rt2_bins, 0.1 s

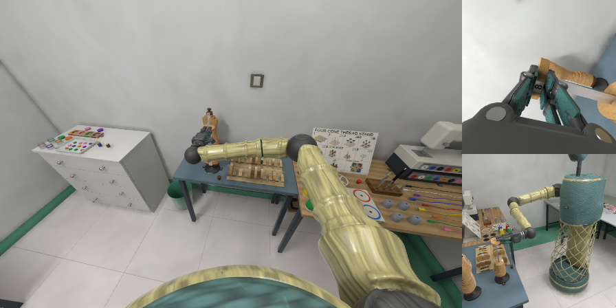R 939 -17 339, 94 -35 0, 0 -1 -100, 15. Base. Head -10 40. Camera 134 -15 823, 75 -14 -64, -18 -98 0

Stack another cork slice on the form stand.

0 128 129 113 128 128 128 255 128 128 128 128 128
